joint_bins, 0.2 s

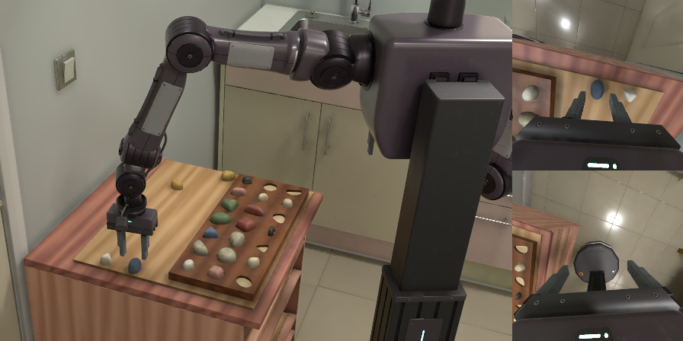R joints -1 1 -31 115 0 -114 30, 373 -44 983, 0 0 -100, 0 -100 0, 110. L joints 19 101 -101 83 -8 18 69, 85 656 860, 0 0 -100, 28 96 0, 44. Torso joints 867. Base. Camera -1308 551 1915, 85 -11 -51, -10 -99 5

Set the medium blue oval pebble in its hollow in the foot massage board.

128 128 128 128 128 128 128 255 128 127 127 127 129 129 128 102 128 128 128 128
